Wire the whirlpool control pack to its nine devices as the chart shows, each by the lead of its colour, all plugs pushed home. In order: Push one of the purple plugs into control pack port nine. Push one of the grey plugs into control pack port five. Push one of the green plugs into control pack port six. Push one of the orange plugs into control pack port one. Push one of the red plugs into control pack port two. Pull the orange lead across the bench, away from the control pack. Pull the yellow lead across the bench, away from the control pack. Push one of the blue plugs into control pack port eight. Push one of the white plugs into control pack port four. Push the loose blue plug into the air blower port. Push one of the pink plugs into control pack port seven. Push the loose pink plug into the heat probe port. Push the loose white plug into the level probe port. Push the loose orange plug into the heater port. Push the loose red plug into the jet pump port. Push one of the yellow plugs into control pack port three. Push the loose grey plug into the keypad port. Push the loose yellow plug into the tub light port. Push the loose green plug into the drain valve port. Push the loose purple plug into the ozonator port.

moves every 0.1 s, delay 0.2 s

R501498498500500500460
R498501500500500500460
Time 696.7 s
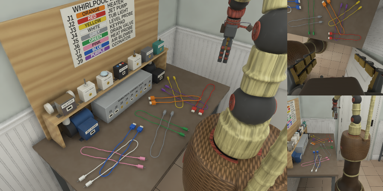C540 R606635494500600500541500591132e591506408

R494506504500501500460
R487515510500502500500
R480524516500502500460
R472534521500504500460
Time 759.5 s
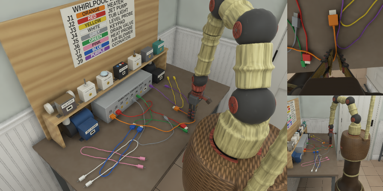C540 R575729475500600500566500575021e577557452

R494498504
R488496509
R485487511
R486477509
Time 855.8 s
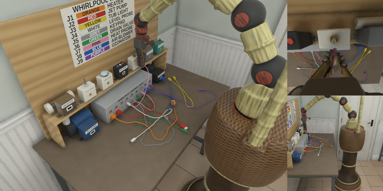C540 R497672537501600500563499578011e558542475

R492497507
R492497507
R490497508
R490497509
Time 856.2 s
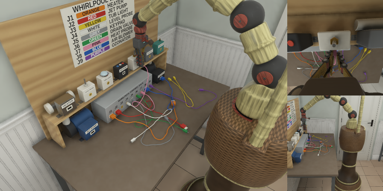C540 R496671537502600499563500578011e557544477

R491497508
R494497506
R497498504
R498497502
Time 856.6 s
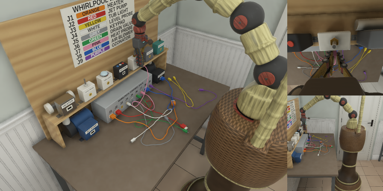C540 R496672538503600498563500578012e556545477

R499497502
R499497502
hold
R499497502
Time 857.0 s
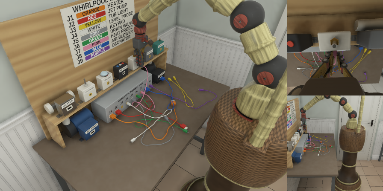C540 R496672538502600499563499578011e557544476

hold
R500497501
R503498498500500500500
R507498495
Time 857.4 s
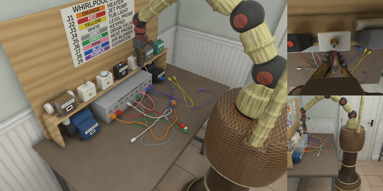C540 R496672538501600500563499578011e557543476

R510498492
R512498490
R510498493
R505498497
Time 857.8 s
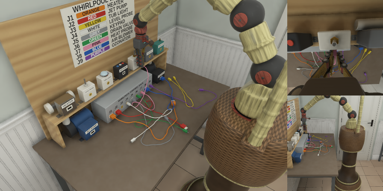C540 R498672536501600500563499578011e559540474

hold
hold
hold
hold
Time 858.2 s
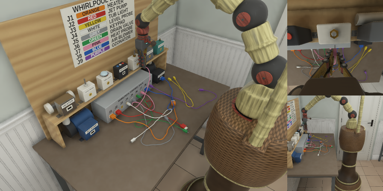C540 R499672535501600500563499578011e559540474

hold
hold
R500498501500499500500
R498499503501498501500
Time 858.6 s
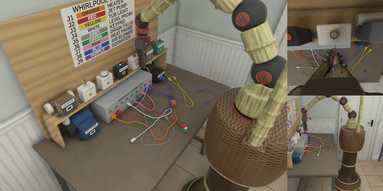C540 R499672535501600500563499578011e560540474

R498499503
R498499502
R498498502500499500500
R498498502
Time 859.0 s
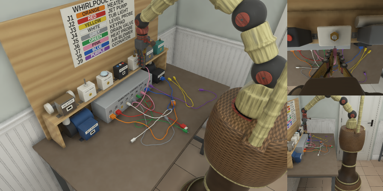C540 R498672536501600500561499579011e559541474

R498498503
R497498503
R496498503
R495498504
